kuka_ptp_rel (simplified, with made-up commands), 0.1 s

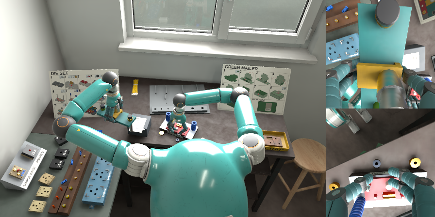R joints 111 39 -82 102 89 -81 30, 450 5 827, 1 1 -100, 56 83 1, 28, tips 0 -23 145, 12 22 146, -12 22 146. L joints 105 94 -62 110 -73 98 11, 455 333 989, 0 -1 -100, 84 -54 1, 65, tips 0 41 145, 12 -41 146, -12 -41 146. Torso joints 396. Base. Camera -543 214 1979, 71 -9 -69, -12 -99 1

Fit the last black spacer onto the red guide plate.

R: PTP_REL {A1 -0.84, A2 -0.08, A3 -0.49, A4 0.37, A5 -1.04, A6 0.59, A7 0.38}
R: GRIP(28.5)
L: PTP_REL {A1 0.02, A2 0.03, A3 0.02, A4 0.08, A5 0.02, A6 0.00, A7 0.05}
L: GRIP(50.0)
